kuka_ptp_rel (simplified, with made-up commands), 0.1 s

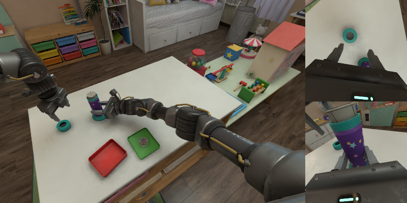R joints 57 -5 -78 38 -11 21 -131, 680 173 843, 36 90 -24, 93 -37 0, 49. L joints 102 27 -125 80 -61 3 30, 639 310 894, 18 10 -98, 90 -41 13, 73. Torso joints 729. Camera 130 -15 1425, 67 -13 -73, -19 -98 0

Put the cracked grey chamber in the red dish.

R: PTP_REL {A1 0.04, A2 -0.10, A3 -0.02, A4 -0.22, A5 -0.02, A6 0.10, A7 0.01}
R: GRIP(35.7)
L: PTP_REL {A1 0.49, A2 0.04, A3 1.44, A4 2.39, A5 -1.26, A6 -3.28, A7 -1.73}
